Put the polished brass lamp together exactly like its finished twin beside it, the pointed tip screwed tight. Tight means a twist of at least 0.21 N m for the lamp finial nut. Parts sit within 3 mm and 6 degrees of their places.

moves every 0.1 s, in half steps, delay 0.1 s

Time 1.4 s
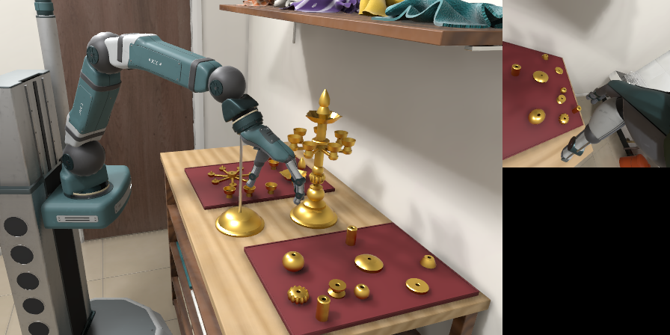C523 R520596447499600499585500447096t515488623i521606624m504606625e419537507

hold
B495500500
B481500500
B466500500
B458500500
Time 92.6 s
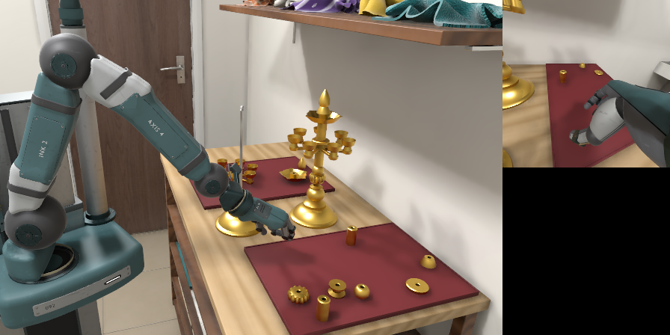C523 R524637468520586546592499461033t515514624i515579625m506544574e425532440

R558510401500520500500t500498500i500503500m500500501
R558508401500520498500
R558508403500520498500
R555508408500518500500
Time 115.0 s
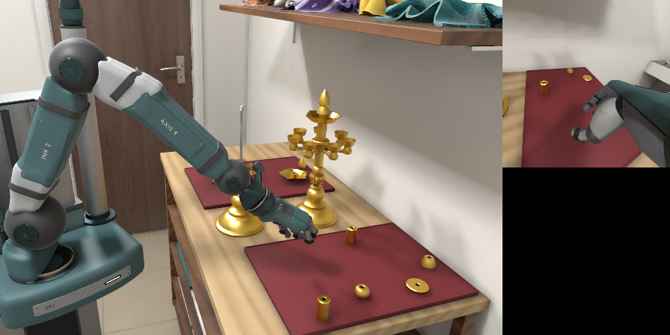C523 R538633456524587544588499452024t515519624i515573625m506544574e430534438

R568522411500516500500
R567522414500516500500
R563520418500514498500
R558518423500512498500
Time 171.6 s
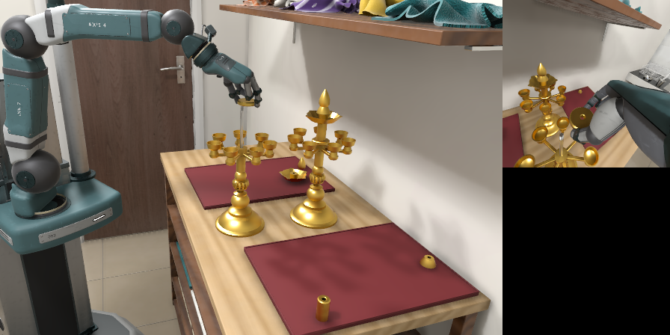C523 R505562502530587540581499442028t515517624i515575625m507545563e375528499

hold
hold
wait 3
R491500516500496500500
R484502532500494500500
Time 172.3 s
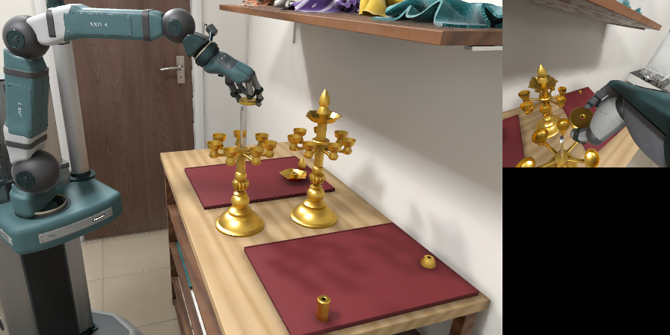C523 R505562502530587540581499442028t515517624i515574625m507545563e376528499

R479502541500492500500
R482504542500490500500
R486510531
R491516518500496500500
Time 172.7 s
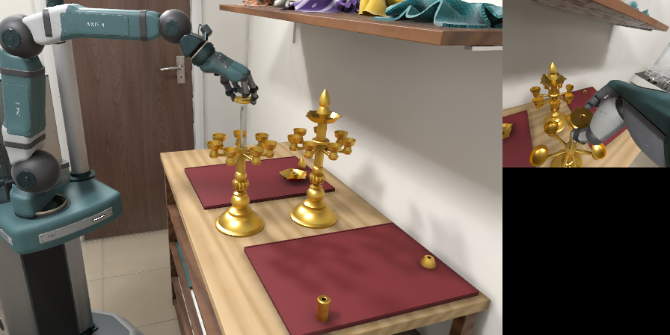C523 R501562509528587541584498446028t515517624i515575625m507545563e372528499

R497520507
R500518502
R500518502
R500524500
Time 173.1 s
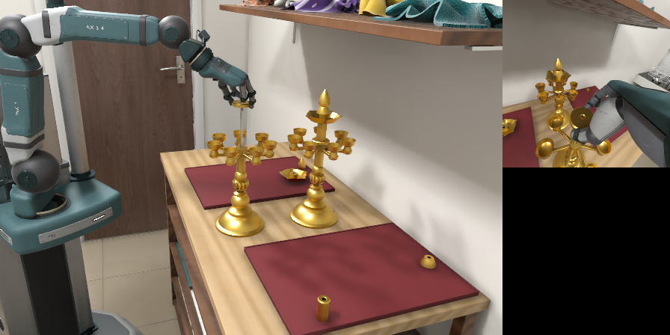C523 R500566511527587542585498448028t515517624i515575625m507545563e371527499

R500546500
R500566500
R500582500
R498588498
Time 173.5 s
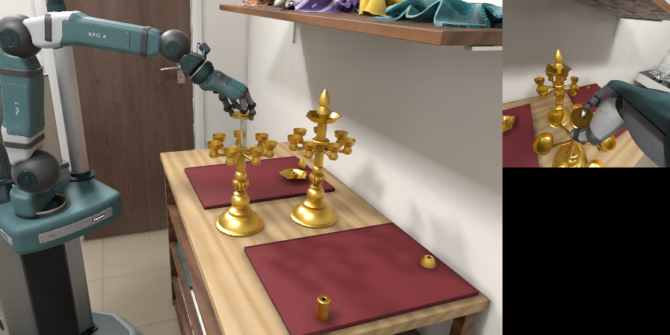C523 R500576512527587542585499448028t515517624i515575625m507545563e372527499

R498576498
R500556498
R500536500
R500524500t501514498i502485497
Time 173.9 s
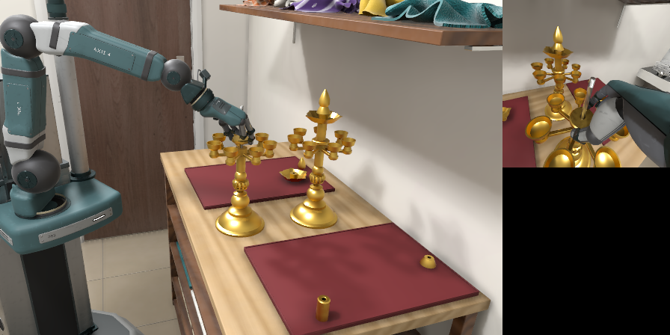C523 R500590511527587542585499448028t515517624i515575625m507545563e374528499

Rt500505500i500495500
Rt500499500i500501500
Rt500497500i500503500
Rt500495500i500505500
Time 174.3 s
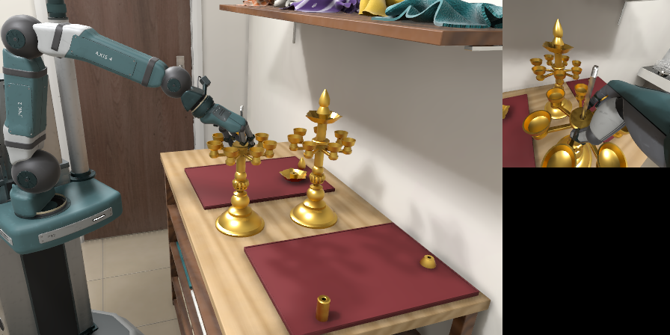C523 R500595512527587542585498448030t515516624i515576626m507545563e375528499

Rt500495500i500507500m500499505
Rt500497500i500504500m500499506
Rt500499500m500500506
Rm500500506
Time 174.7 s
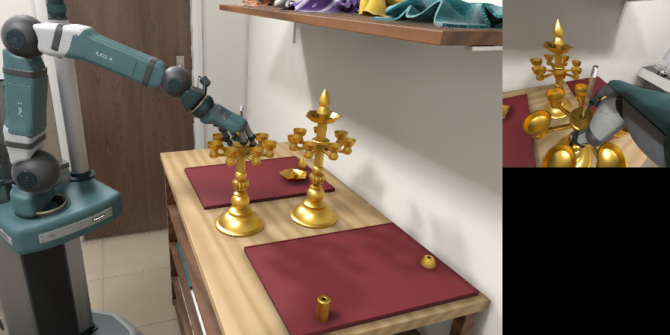C523 R500595511527587542585499448038t515511624i515582626m507544567e375528499

Rt500501500m500500505
hold
Rm500500502
hold
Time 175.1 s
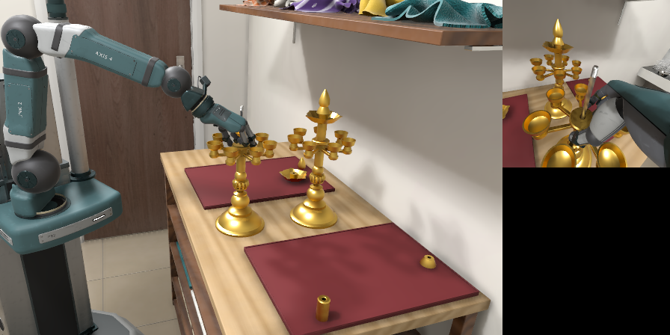C523 R500595511527587542585499448037t515511624i515582626m507544573e375528499

R500498500
R500484500
R500468498
R498462490500502500500
R500464478500504500500
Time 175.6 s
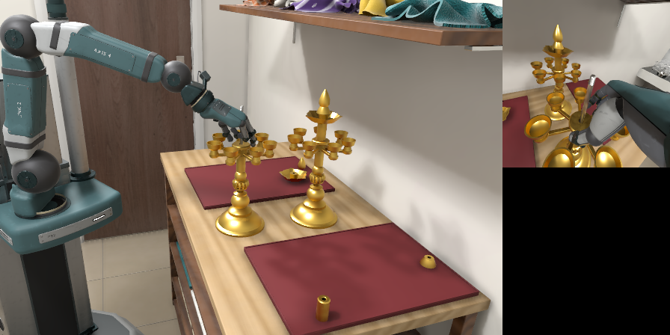C523 R500591511527587542585498448037t515511624i515582626m507544574e374528499

R506470456500510500500
R514474434500514500500t500505500i500495500
R521488412500518500500i500490500
R531500400500520500500i500495500
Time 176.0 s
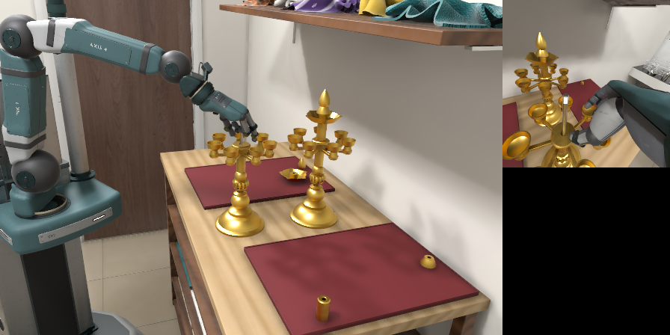C523 R502585503530587540582499442035t515512624i515581626m507544574e373528499

R534518395500520500500t500504500i500495500
R535534397500520500500t500504500
R535546399500518498500t500504500
R534554402500516498500t500502500i500497499
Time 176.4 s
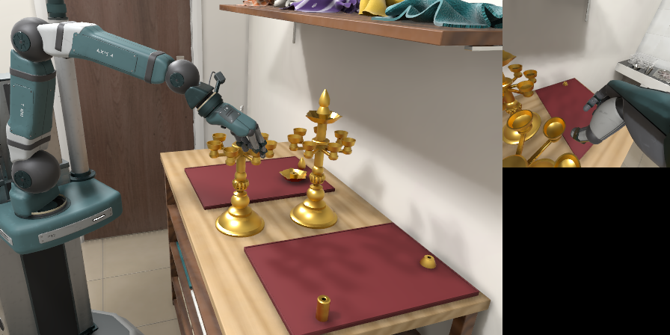C523 R509588482535587536573499431026t515518624i515574626m507544574e382529496

R534558404500516498500t500502500i500500499
R532560404500516500500
R532560406498514500500i500501500
R531562406498514500500
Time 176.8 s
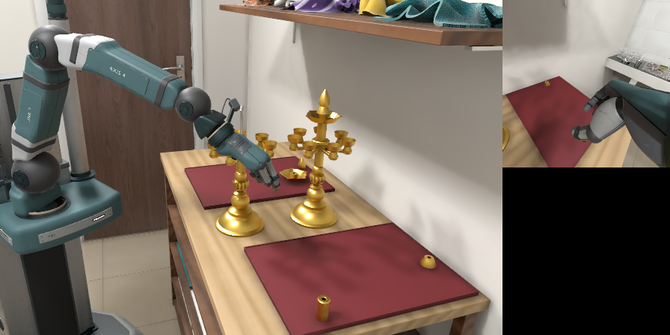C523 R517599463539586532564499423023t515520624i515572625m507544574e394532491

R531562408500514498500
R533562408500512498500
R533562408500512500500
R531562408500512500500
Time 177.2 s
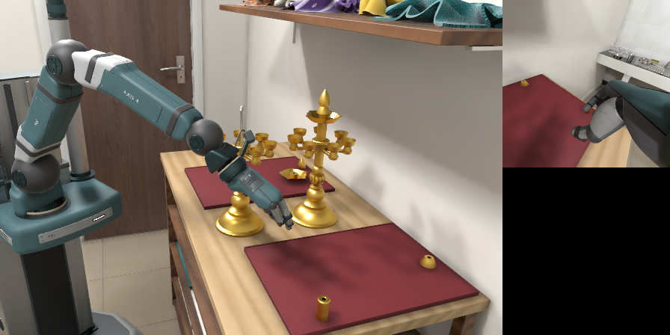C523 R525614441542587527556499417023t515521624i515573625m507544574e406539483

R531562408500512498500
R531560408498510498500
R532558412498510498500
R529554421500508500500
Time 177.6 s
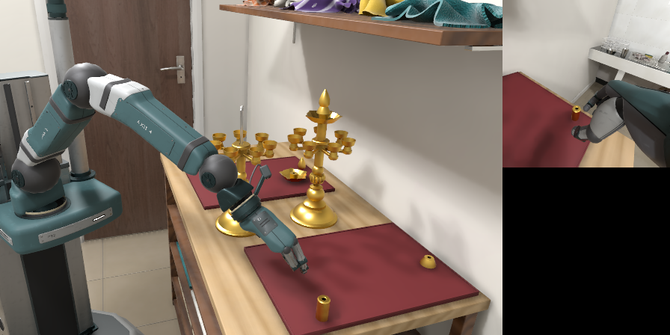C523 R532627422544587524549499413023t515521624i515573625m507544574e418550473

R521542439500506500500
R512526459500504498500
R506510478
R500504492
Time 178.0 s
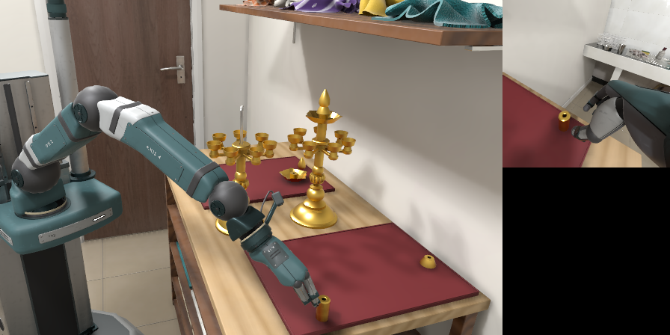C523 R536635411545587522545499411023t515521624i515573625m507544574e425560466

R500502498500500500500
hold
hold
hold
hold
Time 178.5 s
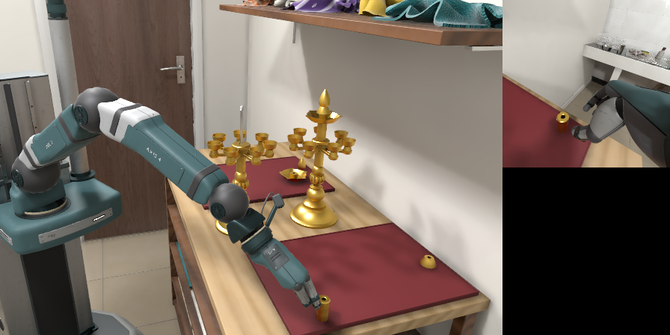C523 R536635411545587522545499411023t515521624i515573625m507544574e425561465

R514504507500498500500
R528510517500496500500
R534514520500496500500
R530518517500496500500
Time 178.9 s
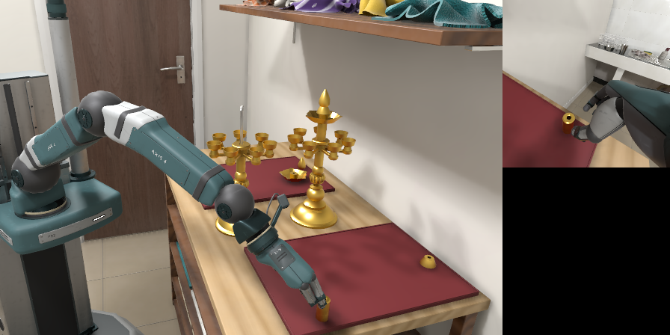C523 R540637413544587523547499412023t515521624i515573625m507544574e427563465

R521522512
R514528507500498500500
R509528504
R507526505t500505500i500497500
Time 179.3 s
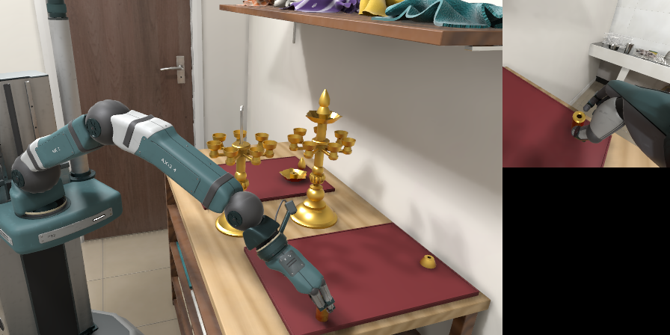C523 R544642415544587524548499413023t515521624i515573625m507544574e430567465

R505514503
R500506500t500505500i500496500
Rt500504500i500497500
Rt500504500i500497500
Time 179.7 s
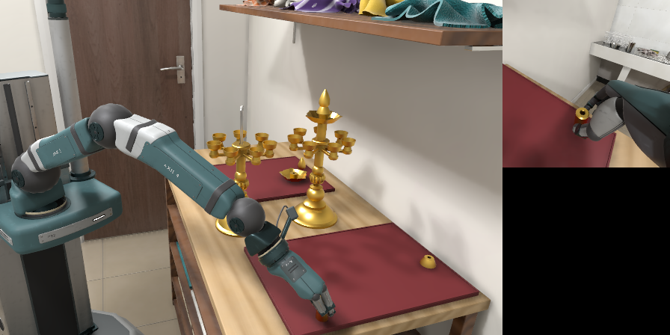C523 R545645416544587524549499413016t515526624i515569625m507544574e432570465

R500500500t500504500i500496500
Rt500504500
Rt499500500i500501500
Rt500506498i501495499m500500499
R500498500t501513496i502487497m500500497
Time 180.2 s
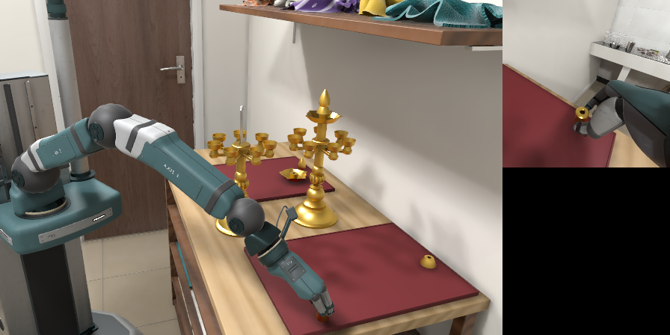C523 R545645416544587524549499413012t515529625i515567625m507544574e432569465

R498486502t502517495i503482495
R498470509500498500500t502516495m500500497
R490452522t502517495m500500497
R481436538500496498500m500500497
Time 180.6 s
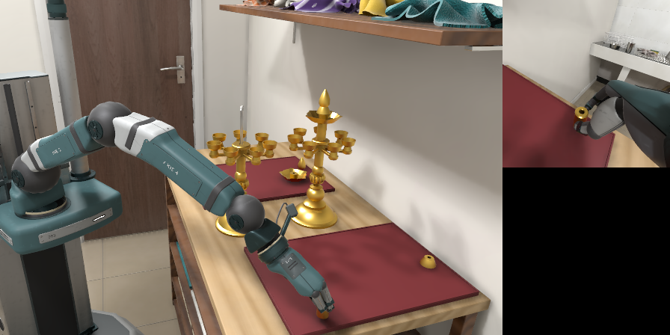C523 R544642416544587524549499413009t515531624i516565625m507544571e431568466

R474428554500494500500i501484495m500500497
R470424565500492500500m500500497
R467426572500492500500
R466426574500492500500m500500497
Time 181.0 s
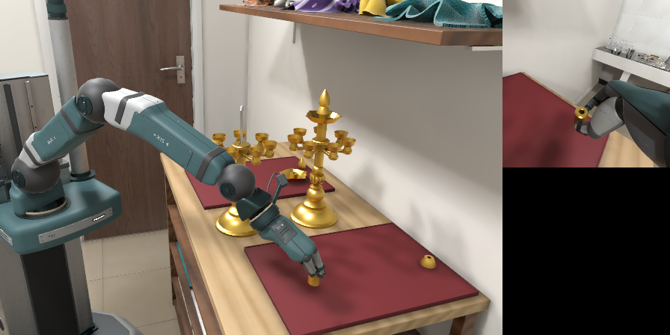C523 R539628427543586525552499415009t515531624i515565625m507544567e424555472

R468428576500490502500
R468430576500490502500
R466430576500490502500m500501498
R466430576500490500500
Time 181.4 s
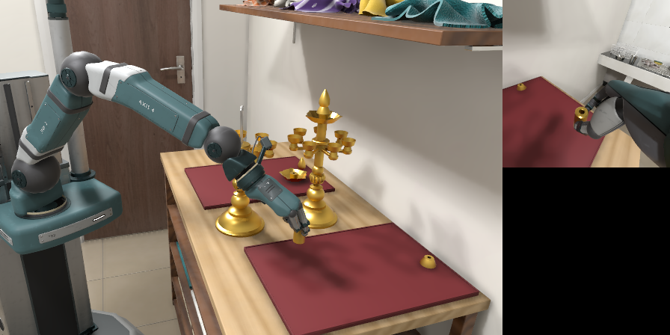C523 R532613442542587528558498418009t515531624i515565625m507544564e413543481

R468430578500490500500
R468430578502490502500
R466430578500490502500
R466430576500488500500
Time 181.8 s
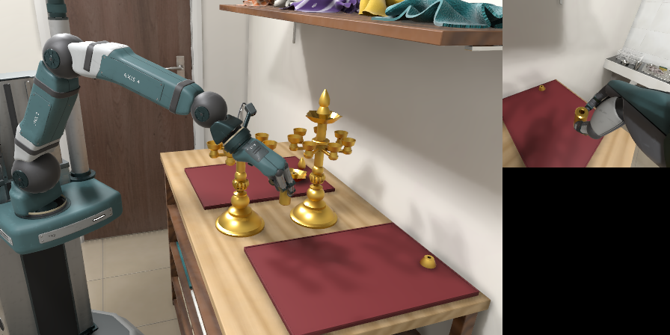C523 R525598458540587531563498422009t515531624i515565625m507545563e401535488

R466430576500488500500
R466430578500488502500
R468430578500488502500
R468430578500488500500
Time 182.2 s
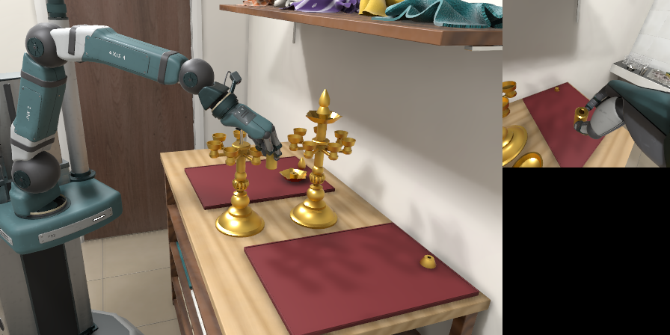C523 R517583474537587534570498428009t515531624i515565625m507545563e390531494

R466432578500486500500
R465432580500486500500
R467432580500486500500
R467436580500486500500
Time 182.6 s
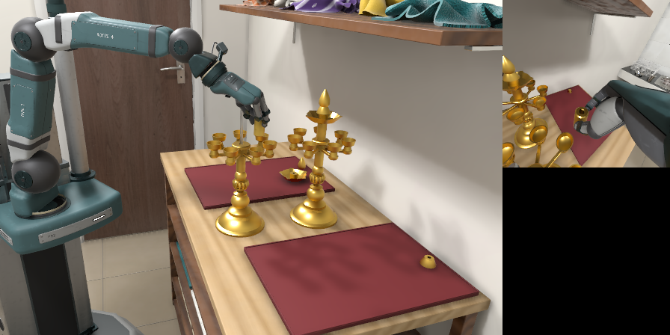C523 R511571487534587537575498434009t515531624i515565625m507545563e380528497

R467444580500484502500
R466456576500484502500
R474472562502488500500
R482486544502492500500
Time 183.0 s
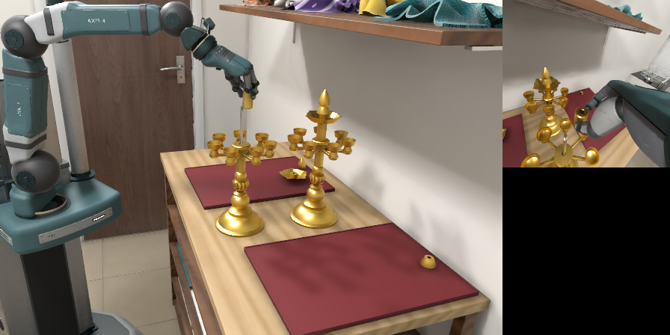C523 R503557505529587540583499444009t515531624i515565625m507545563e374528499

R492494524
R498498509500498500500
hold
hold
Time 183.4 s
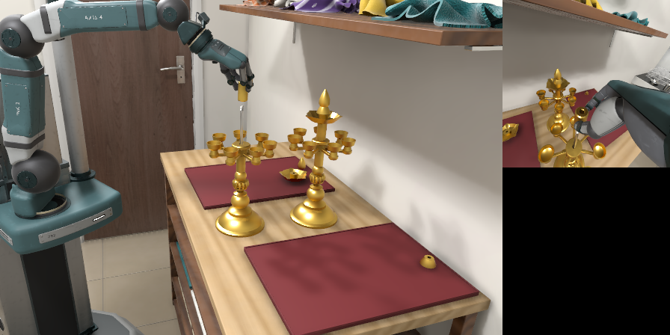C523 R500555511527587542585499447009t515531624i515565625m507545563e372528499

R498508500
R498516500
R498518500
R500516500
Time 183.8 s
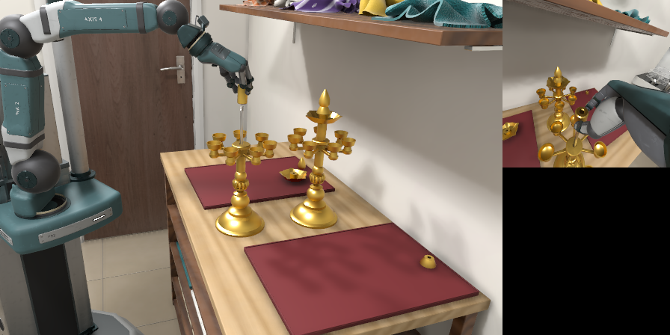C523 R500558511527587542585499448009t515531624i515565625m507545563e372527499

R500518500
R500526498
R500544498
R500560500
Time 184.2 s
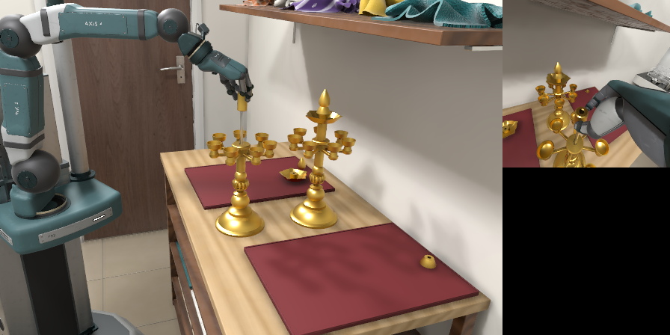C523 R500563511527587542585499448009t515531624i515565625m507545563e371527499

R498574500
R500578500
R500568500
R500550500
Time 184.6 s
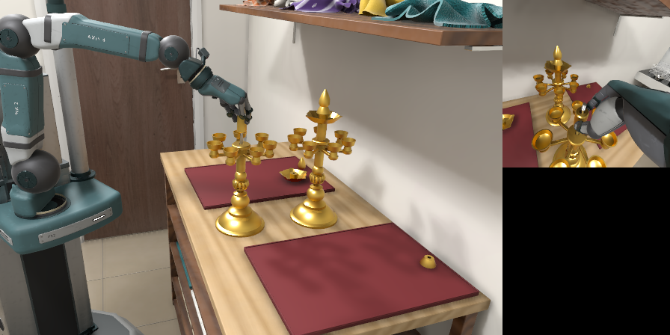C523 R500579511527587542585499448009t515531624i515565625m507545563e371527499

R500532500
R500520500t502513496i502487496
R500510500t501504499i501496499
Rt500499500i500501500
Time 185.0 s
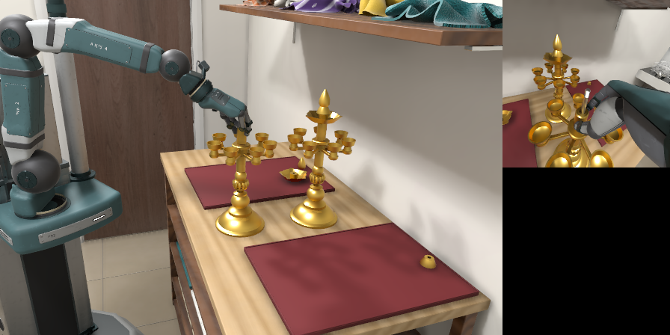C523 R500585511527587542585499448010t515531624i515565625m507545563e372527499

Rt500497500i500503500
Rt500495500i500505500
Rt500491500i500507500m500499505
Rt500493500i500504500m500499506
Rm500500506
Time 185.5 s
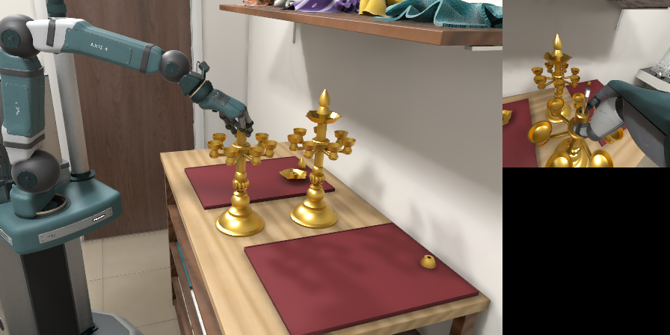C523 R500585511527587542585499448018t515525624i515571625m507545564e372528499

Rm499500506
Rm499500505
hold
Rm500500502
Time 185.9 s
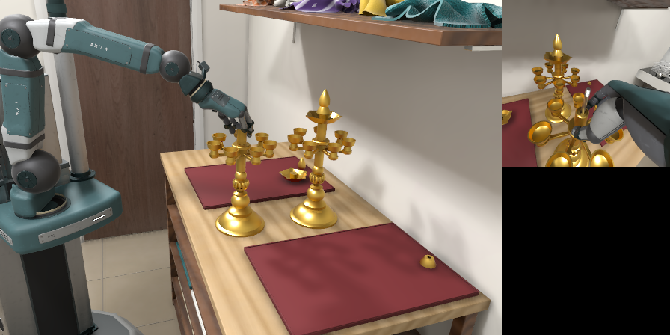C523 R500585511527587542585499448023t515521624i515573625m506544572e372528499

hold
R500496498
R497484494500502500500
R494466491
R497450496
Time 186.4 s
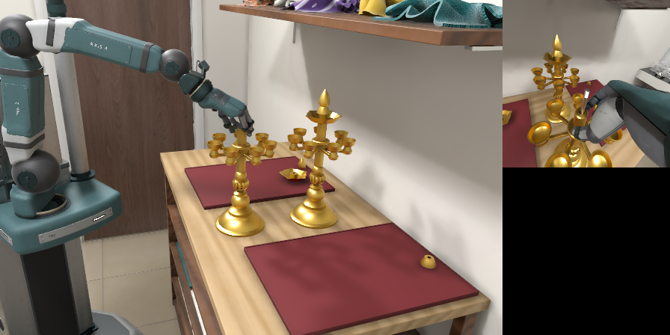C523 R500584511527587542585499447023t515521624i515573625m506544574e372527499

R505438507500498500500
R516442519500496500500
R526454530500494500500
R532476539500492500500
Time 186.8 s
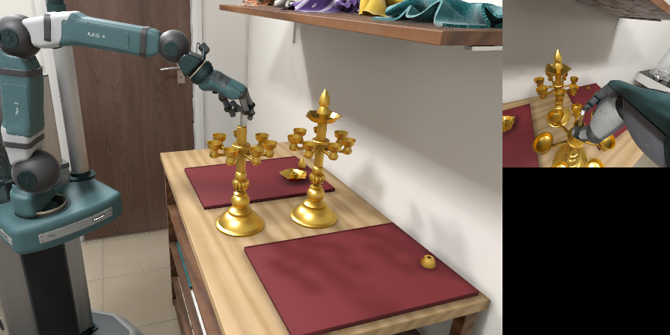C523 R501572512527587542585499448023t515521624i515573625m506544574e372527499

R536494548500490500500t500499500i500501500
R538518558500490500500
R540536570502488500500
R540550578502486500500
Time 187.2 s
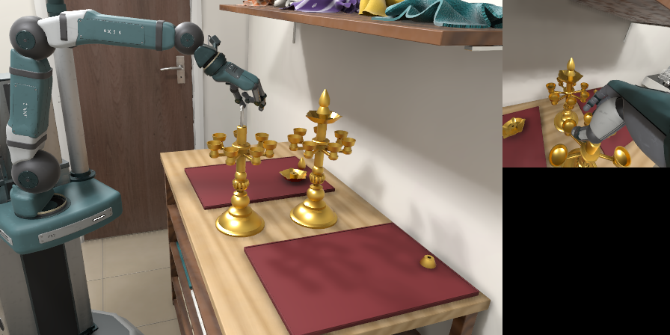C523 R507570520524587543588499453024t515520624i515574625m506544574e380528500

R541558582500486498500
R541564582500486498500
R539566582500488500500
R538566580502488500500
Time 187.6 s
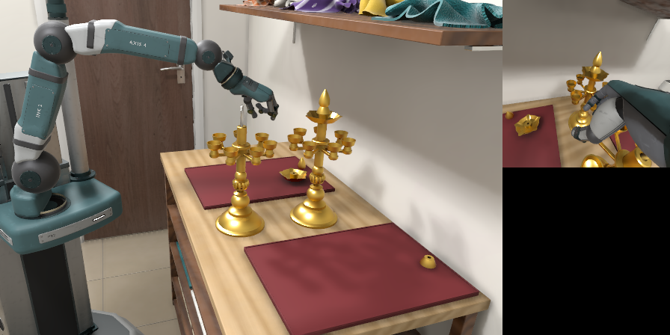C523 R517582538519587546593499463024t515520624i515574625m506544574e392531504

R536566581502488498500
R536568579502488498500
R535570575500490500500
R538574568500492500500
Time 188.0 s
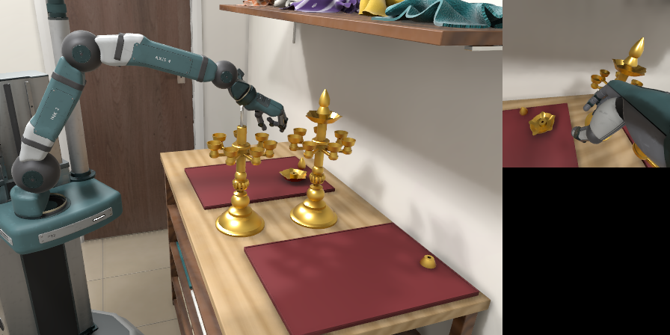C523 R525597555515587547596499472024t515520624i515574625m506544574e405537510

R543578561502494500500
R548582556502494500500
R550582549
R551578543500496498500
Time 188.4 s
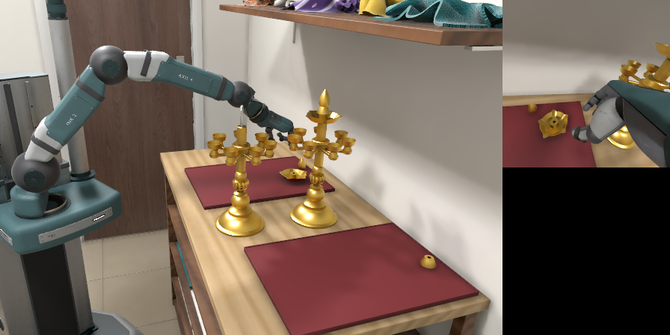C523 R534613568512587548597499477024t515520624i515574625m506544574e418547518

R546570538
R534554528502498498500
R522536518
R510516508
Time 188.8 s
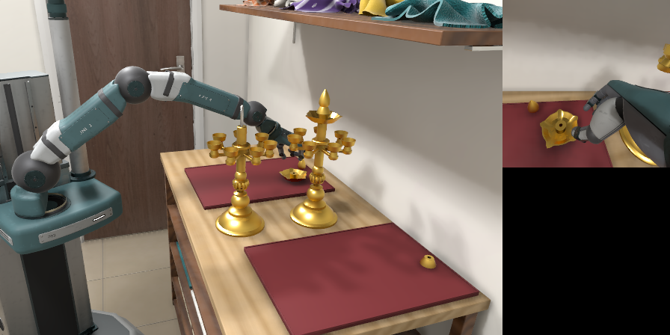C523 R543629577511587548598499479024t515520624i515574625m506544574e429560523

R504504501500500500500
hold
R500500498
hold
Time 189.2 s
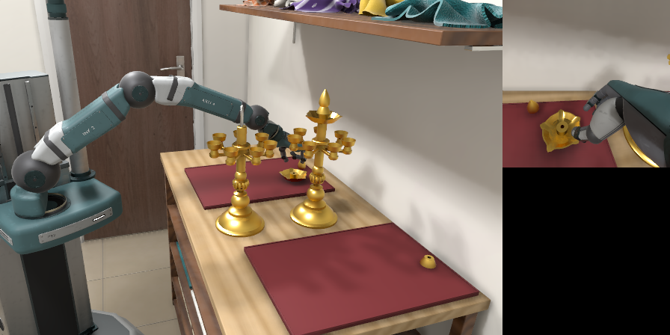C523 R545630578511587549598499479024t515520624i515574625m506544574e431562524

hold
hold
R502510510500498500500
R502524522
R505542536500496500500
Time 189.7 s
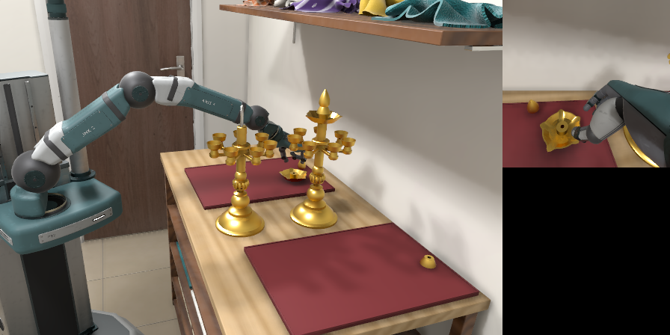C523 R545631578511587549598499480024t515520624i515574625m506544574e431563525

R507552544500494500500
R505554538
R505548526500498500500
R501536514
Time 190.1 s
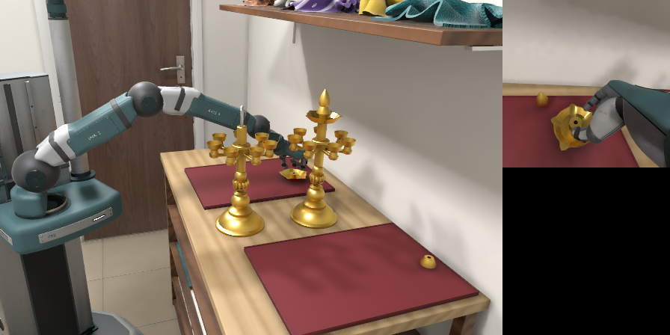C523 R546642586509587549599499483024t515520624i515574625m506544574e435571529

R499526506t500505500i500496500
R500514500500500498500
R500506498i500496500
Rt500504500i500496500
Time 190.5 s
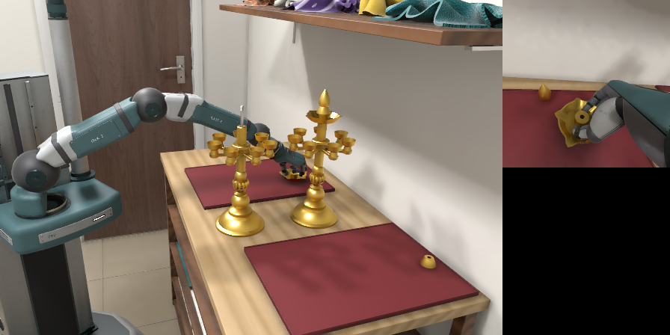C523 R546647588509587549599499484021t515522624i515572625m506544574e436575530

Ri500496500
R500500500500500500500t500503500i500496500
Rt500504500i500495500
Rt500504500i500495500
